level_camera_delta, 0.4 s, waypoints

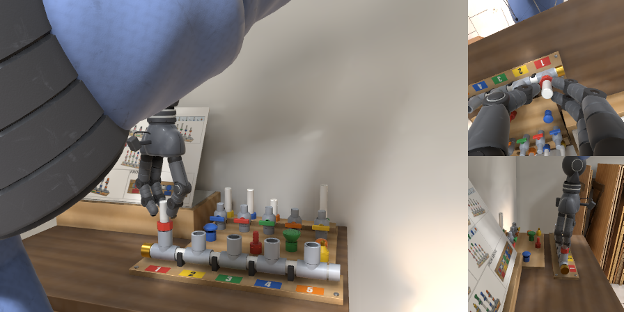R -149 210 750, 0 100 0, -76 0 65, 19, tips 0 -22 176, 15 19 177, -15 20 177. Camera 1168, 0 14 99, 100 1 0

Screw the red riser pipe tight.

R501500502500414499502t500499500i500501500m500502501
